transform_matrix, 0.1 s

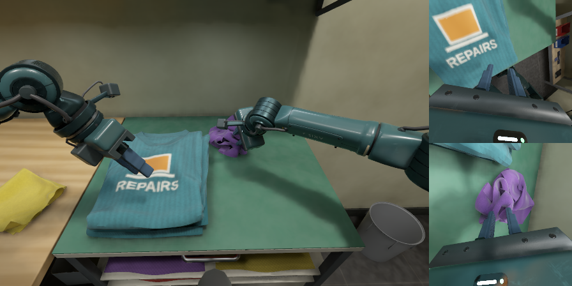R 643 -76 862, 58 19 -79, 74 26 61, 25. L 400 147 976, 8 -47 -88, -52 -77 37, 32. Base. Head 0 40. Camera 114 0 1283, 77 0 -64, 0 -100 0
right matrix: -0.325 0.745 0.583 0.643 0.946 0.263 0.191 -0.076 -0.011 0.613 -0.790 0.862; gripper: 0.025
left matrix: 0.853 -0.515 0.084 0.400 -0.422 -0.775 -0.471 0.147 0.308 0.367 -0.878 0.976; gripper: 0.032
base: 0.000 0.000 0.000
head: 0.001 0.698

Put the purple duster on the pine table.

right matrix: -0.325 0.813 0.482 0.645 0.946 0.282 0.163 -0.076 -0.003 0.509 -0.861 0.862
left matrix: 0.853 -0.515 0.084 0.400 -0.421 -0.774 -0.472 0.147 0.308 0.367 -0.878 0.976
head: 0.000 0.696
